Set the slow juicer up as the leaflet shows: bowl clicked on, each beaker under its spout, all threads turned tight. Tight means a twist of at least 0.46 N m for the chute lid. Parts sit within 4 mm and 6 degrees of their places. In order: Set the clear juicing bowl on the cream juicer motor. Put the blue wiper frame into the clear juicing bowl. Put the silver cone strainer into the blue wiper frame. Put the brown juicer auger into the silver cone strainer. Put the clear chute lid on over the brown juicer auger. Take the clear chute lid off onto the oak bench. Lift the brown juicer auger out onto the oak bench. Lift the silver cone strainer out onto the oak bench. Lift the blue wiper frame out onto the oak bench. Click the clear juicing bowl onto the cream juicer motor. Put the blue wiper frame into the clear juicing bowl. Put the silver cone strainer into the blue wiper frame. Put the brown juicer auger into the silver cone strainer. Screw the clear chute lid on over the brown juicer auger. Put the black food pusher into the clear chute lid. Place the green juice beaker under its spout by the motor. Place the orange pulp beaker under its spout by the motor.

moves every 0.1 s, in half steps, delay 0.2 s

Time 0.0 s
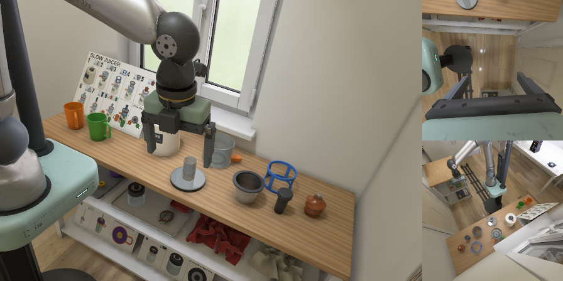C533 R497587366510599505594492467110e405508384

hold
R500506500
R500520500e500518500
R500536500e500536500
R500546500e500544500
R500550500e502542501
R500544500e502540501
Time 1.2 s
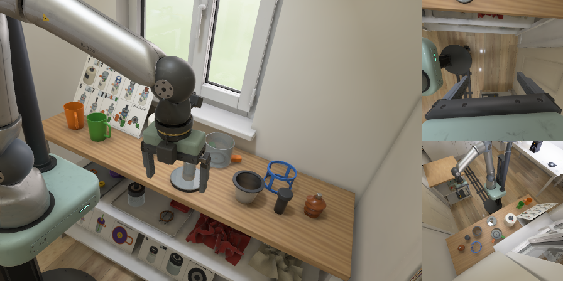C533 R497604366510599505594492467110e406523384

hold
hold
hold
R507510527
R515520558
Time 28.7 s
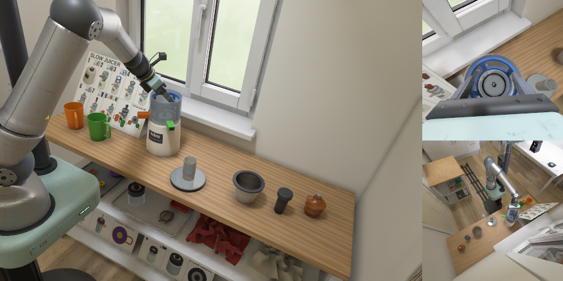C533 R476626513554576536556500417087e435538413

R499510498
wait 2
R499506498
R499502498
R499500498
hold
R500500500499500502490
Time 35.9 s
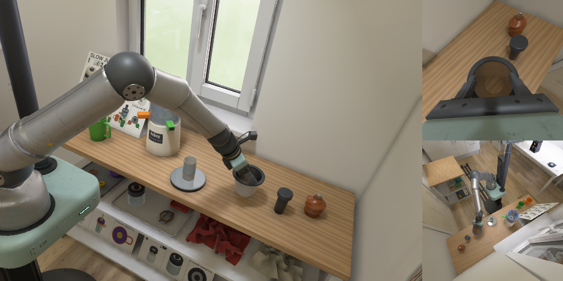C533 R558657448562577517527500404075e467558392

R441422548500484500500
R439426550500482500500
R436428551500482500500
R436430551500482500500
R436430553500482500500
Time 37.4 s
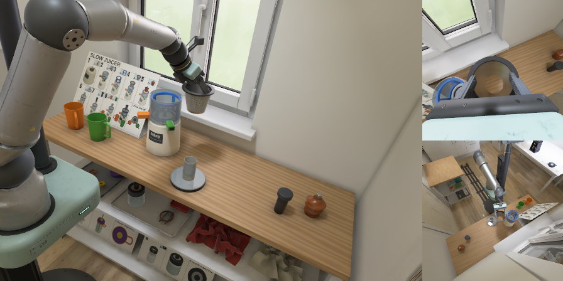C533 R503600491547576545569500428075e437535386

R416496566500484500500e492496529
R418510565502488501500e492498535
R431516554502492501500e492500535
R448518540
R471512521500498500500
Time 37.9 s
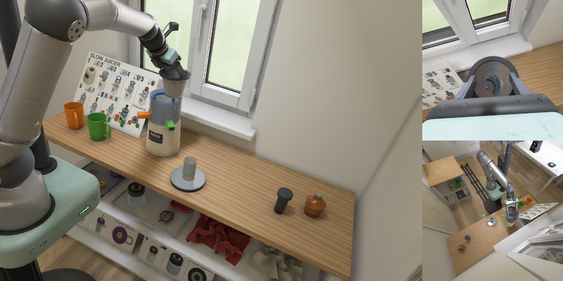C533 R481598509540576551579500438075e434533393

R490504508
hold
hold
hold
hold
hold
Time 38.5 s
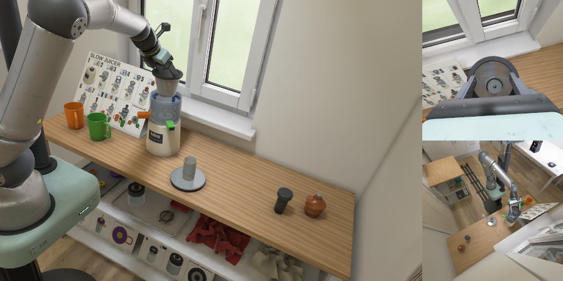C533 R475600513539576551579500439075e433533397

hold
R498500499
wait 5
R498520499
R498544499
R500558500
R498562499
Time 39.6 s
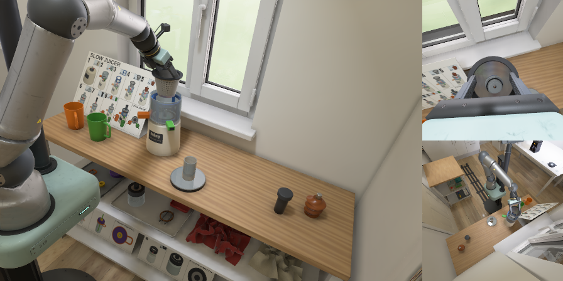C533 R475600513539576551579500439075e433533397

R498562499
R500558500
R500546500
R498534499
R500526500
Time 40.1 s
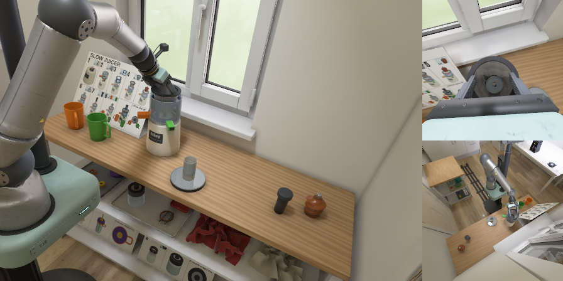C533 R475617513539576551579500439075e435535402

R501524498
R501514498
R499508498
hold
hold
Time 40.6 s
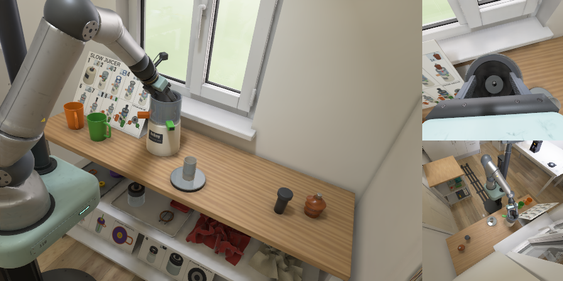C533 R475625513539576552579500439075e436536405

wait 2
R500506500498500501490
R500502500498500501490
R500500500499500502490
R498498499500500500490
hold
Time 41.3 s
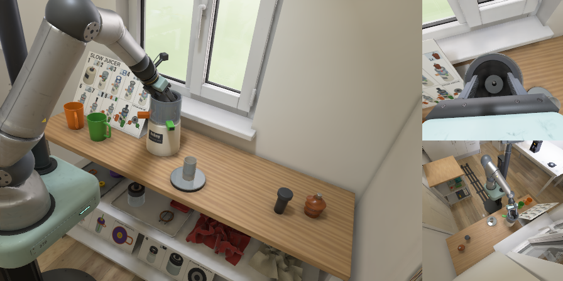C533 R475625513539577551579500439065e436536405

hold
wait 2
R499478498
R500460492
R517464482
R540476474500502500500
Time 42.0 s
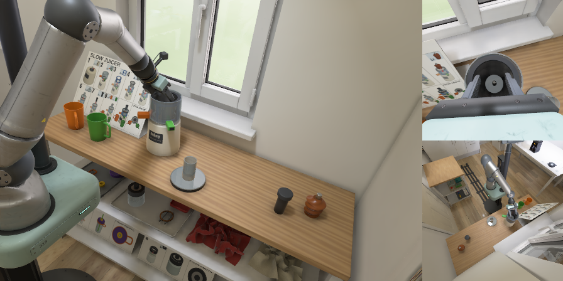C533 R475623513539577551579500439055e435536404

R566484462502504501500
R581488454502506499500
R591498448503510497500
R591506448505514497500
R593512449505514495500
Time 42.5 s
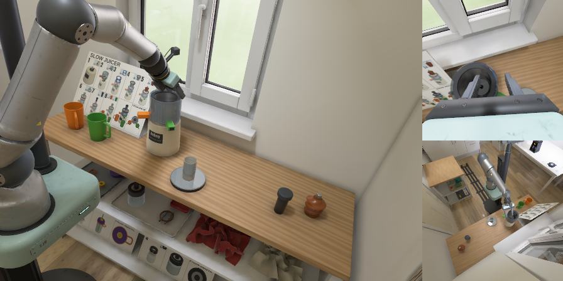C533 R488616504541576551578500437055e437535396

R593516449505514495497
R590520450504516495500
R589524448504516495500
R588526450505516495500
R589526448505516495500
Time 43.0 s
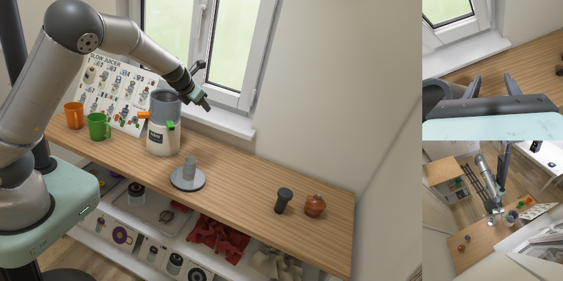C533 R514620489551572547568500427052e442538392

R588528451504514495500
R588528451504514493496
R588530450504516493500
R586530451504516495500e532526511
R587530449504516495500e541532503
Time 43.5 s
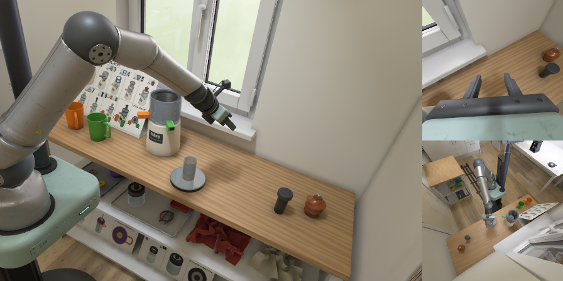C533 R538628475560567543557501418048e449542394

R589530448502516492500e545538496
R588530451502516492500
R588532451504516495497
R588532451504514495500
R588532451502514492500
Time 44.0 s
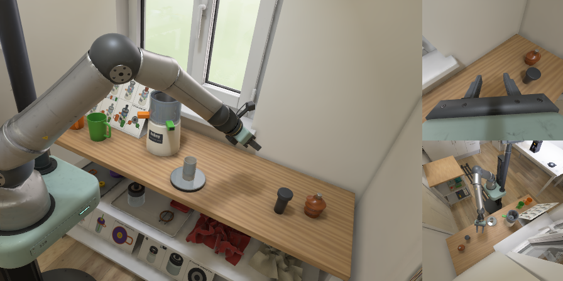C533 R563637461570563535544500410048e461552394

R588534450502516492500
R588534451502516492500
R587532453502514492500
R587534455502514494500
R587536455502512494500e539574511
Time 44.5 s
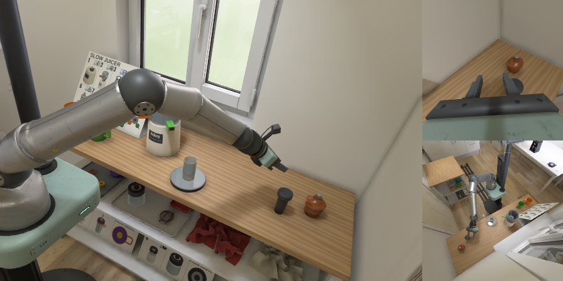C533 R585645449577558526532500405045e474568392

R584534459501510496500e538582506
R574530464501506498500
R558522477
R533512484
R512504493501500498500
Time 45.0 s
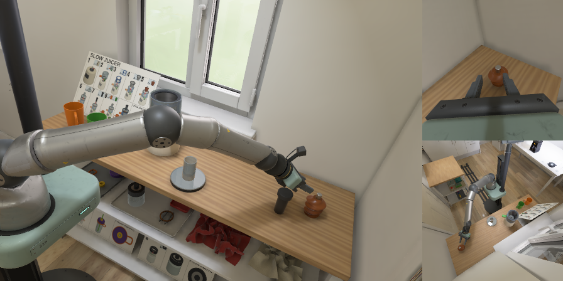C533 R610656436582555518521500402045e485589393

hold
hold
hold
hold
hold
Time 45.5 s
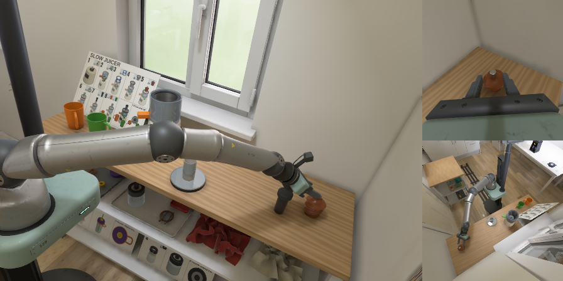C533 R614658434582554518521500402045e487595391

R519514505
R539530511
R543538510
R536530506
R521522499
hold
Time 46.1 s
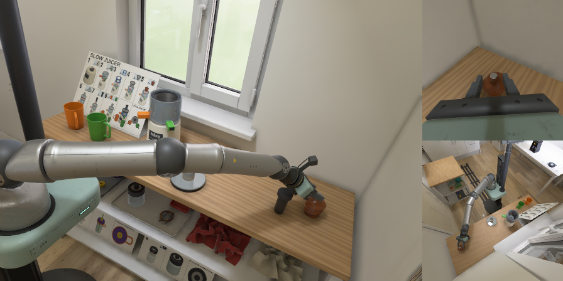C533 R621663436582554518522500402045e489611394

hold
hold
hold
R500500500500500500460
R500500500500500500460
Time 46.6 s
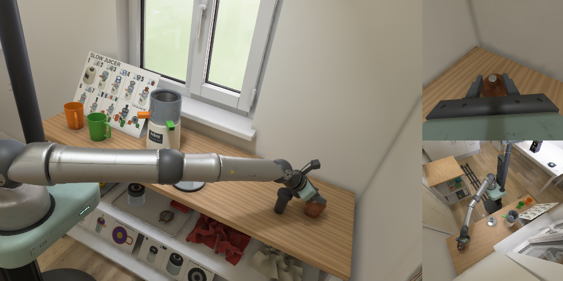C533 R623665435582554518521500402045e489620398

R500502500500500500472
hold
hold
hold
R497474503
R492442508
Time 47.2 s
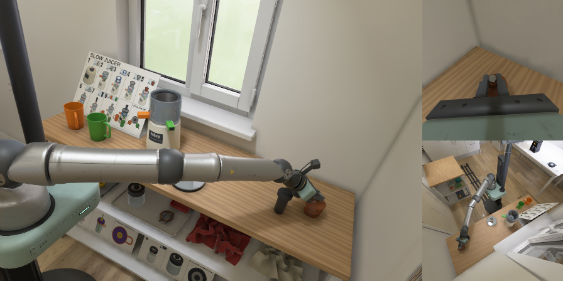C533 R623665436582554518521500402017e489620399

R475416514500498500500
R458412524500494500500
R446414531500492500500
R436422536500490500500
R431430539500488500500
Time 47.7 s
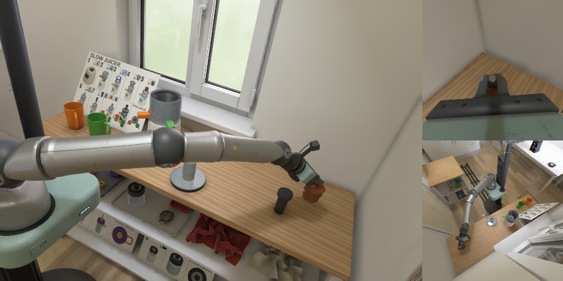C533 R617648440582554520524500403017e488601393

R427432540500486500500e462408481
R424436543500486500500e459418483
R421440545500486500500
R419442546500486500500
R417446546502486501500
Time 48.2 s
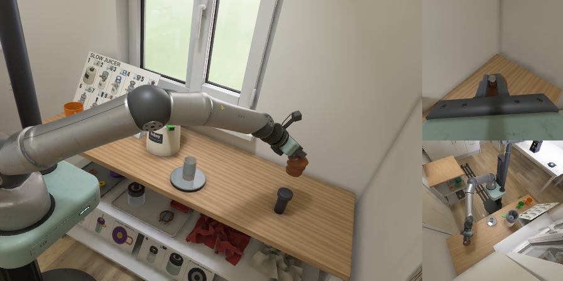C533 R597629451579554529535500406017e478573389

R415450547502486501500
R413452547500486500500
R412454549500486500500
R412456549500486500500
R410460548500484500500
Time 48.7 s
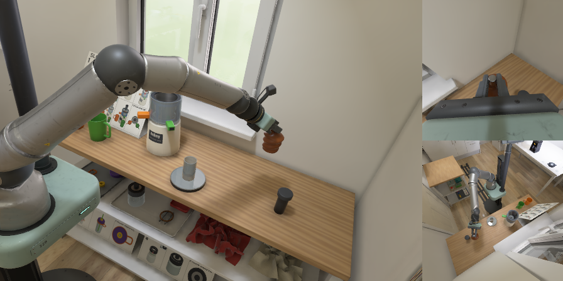C533 R573616463575554539547500411017e463554388

R408462549500484500500
R410464550500486500500
R410466550500486500500
R408468549500486500500
R408472549500486500500
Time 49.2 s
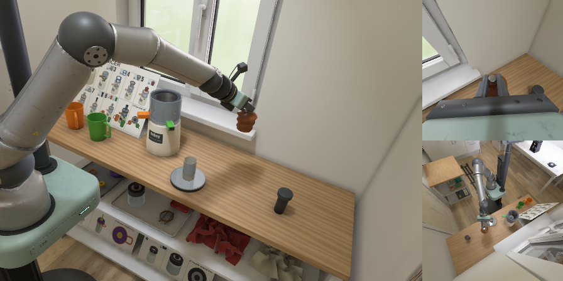C533 R551606474569554548557500418017e448541389

R405476551500486500500
R406478549500486500500
R406480549502486501500
R408484547500486500500
R406488549500486500500
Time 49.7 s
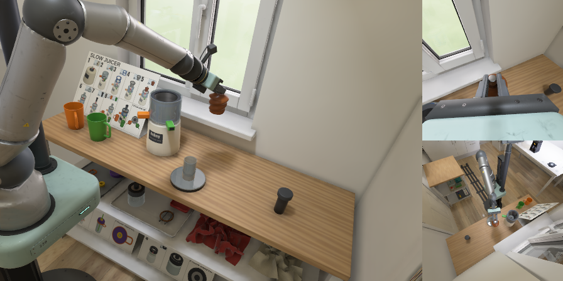C533 R523598489562554557568500427017e434534390

R406490549501488498500
R404494548501488498500
R404500548500488500500
R408506547499490502500
R411512546500492500500
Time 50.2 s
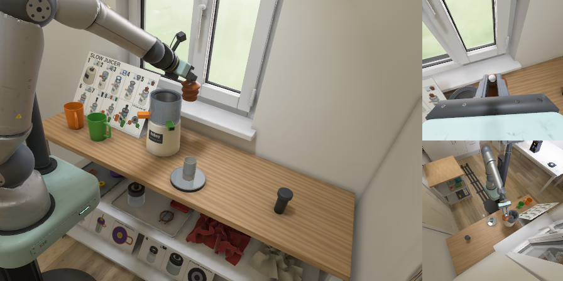C533 R499596501555554564576500435017e420529394

R424514537
R443512528
R469508516
R488502507
hold
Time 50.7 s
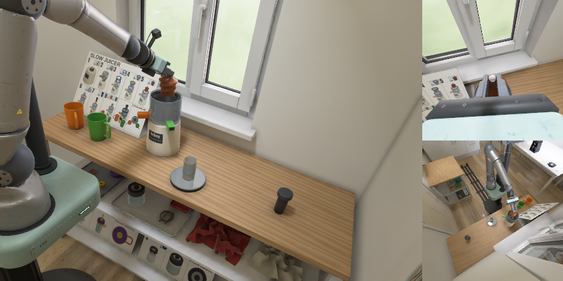C533 R476599513551554567579500439017e414528399

hold
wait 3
R500522500
R500546500
R502558501e552514508
R498562499
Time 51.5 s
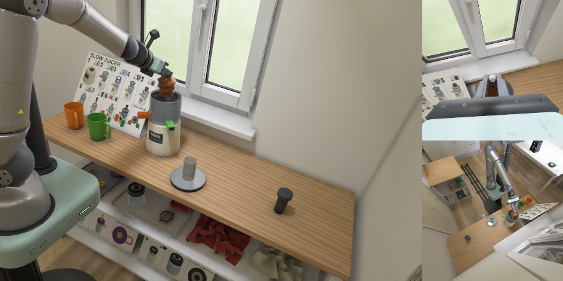C533 R475600513552554567579500439017e415528399

R501562498
R498558499
R498546499
R498534499
R498526499
